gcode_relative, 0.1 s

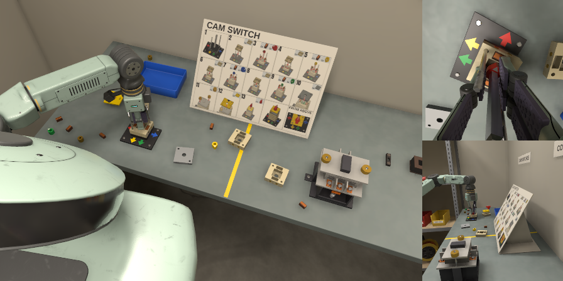R 663 86 60, 0 0 -100, 96 29 0, 16. Base. Camera 24 -224 885, 59 7 -80, 16 -99 2

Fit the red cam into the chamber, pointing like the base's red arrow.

G91 G1 X0.0 Y0.0 Z0.0 A0.0 B0.0 C0.0 S13.7
